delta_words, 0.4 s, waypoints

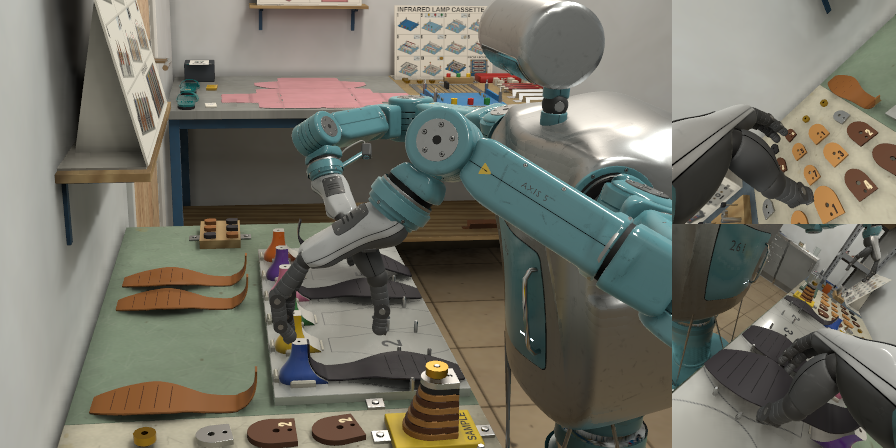R 38 542 1449, 21 98 1, 11 -1 -99, 60, tips 15 4 125, 24 83 125, 7 76 126. L 5 394 833, 0 100 0, 99 0 13, 80, tips 15 1 124, 24 -94 125, 6 -94 125. Base. Camera 602, 1 32 95, 100 -2 0

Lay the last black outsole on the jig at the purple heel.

R left 8 down 19 near 2 tipaway 1 tipright 11 close 14t500506500i500500500m500495498 L right 0 open 1t500500500i500500500m500500500 B500500500
